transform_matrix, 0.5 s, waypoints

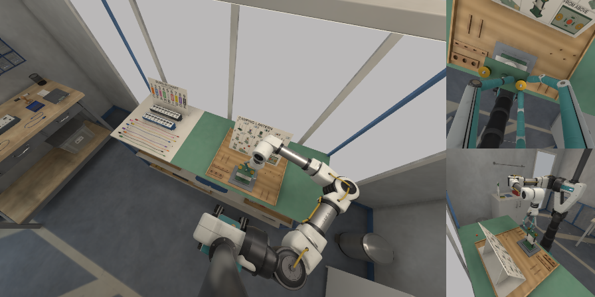R 414 -12 203, 0 0 -100, -16 -99 0, 34, tips 0 -24 200, 21 11 199, -20 12 200. Base. Camera 37 21 1136, 43 20 -88, 42 -91 0
matrix: 0.987 -0.160 -0.001 0.414 -0.160 -0.987 0.002 -0.012 -0.001 -0.002 -1.000 0.203; gripper: 0.034; thumb: 0.000 -0.024 0.200; index: 0.021 0.011 0.199; middle: -0.020 0.012 0.200
base: 0.000 0.000 0.000

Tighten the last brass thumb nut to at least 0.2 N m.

matrix: 0.987 -0.161 -0.001 0.414 -0.161 -0.987 0.002 -0.012 -0.002 -0.002 -1.000 0.204; gripper: 0.023; thumb: 0.000 -0.016 0.200; index: 0.017 0.009 0.199; middle: -0.016 0.009 0.200
